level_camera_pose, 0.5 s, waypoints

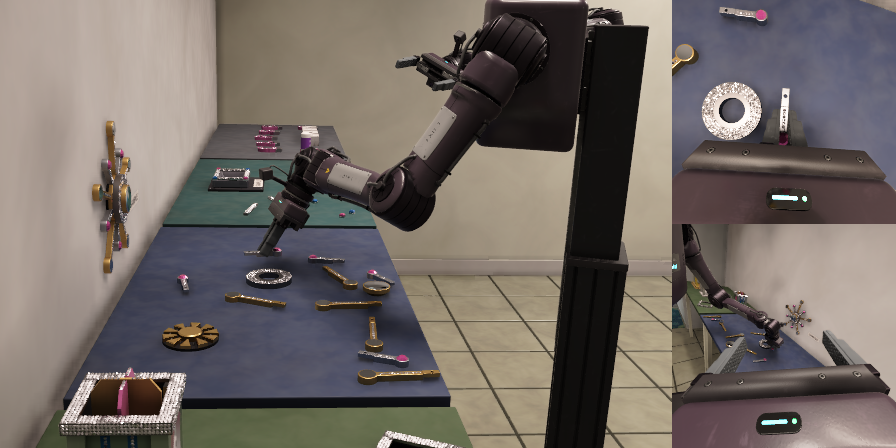R 207 141 1907, -65 7 -75, -71 -39 58, 110. L -140 495 1571, -49 86 -15, -29 0 96, 10. Base. Camera 539, 1 27 96, 100 -3 0
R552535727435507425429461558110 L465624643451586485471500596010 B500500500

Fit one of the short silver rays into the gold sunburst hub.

R552535726435507425429461558110 L462618615453586480461500592000
